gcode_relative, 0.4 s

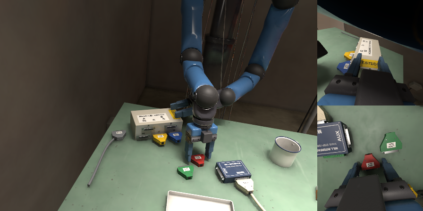R 673 -132 24, 15 6 -99, 37 -93 0, 68. L 499 -226 91, 33 -92 -23, -94 -34 0, 50. Camera 1300 -272 584, -86 -3 -51, -9 99 10

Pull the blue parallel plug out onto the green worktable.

T1 G91 G1 X-30.6 Y-20.9 Z24.2 A-2.3 B3.7 C10.7 S64.8
T2 G91 G1 X0.0 Y-0.1 Z0.0
